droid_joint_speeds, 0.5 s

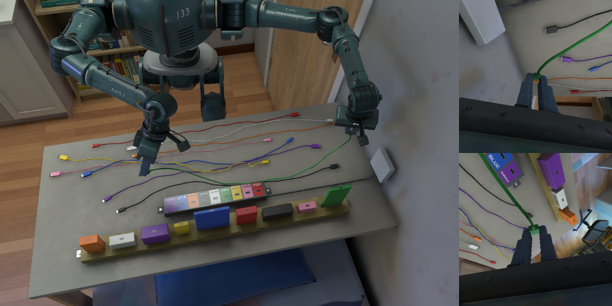R joints 107 2 -104 67 85 -94 -20, 572 -36 205, 31 -34 -89, 93 -8 36, 14. L joints 113 69 -114 69 88 -103 -16, 422 577 171, -23 17 -96, -24 -96 -11, 10. Torso joints 410. Base. Camera 1057 194 1052, -53 1 -85, 1 100 0

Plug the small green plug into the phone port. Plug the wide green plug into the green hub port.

[0.05, -0.32, 0.23, -0.59, 0.04, 0.06, 0.33, 1.00, 0.24, -0.02, 0.06, -0.11, 0.08, 0.17, 0.11, 1.00, -0.002, 0.000, 0.000, 0.000]
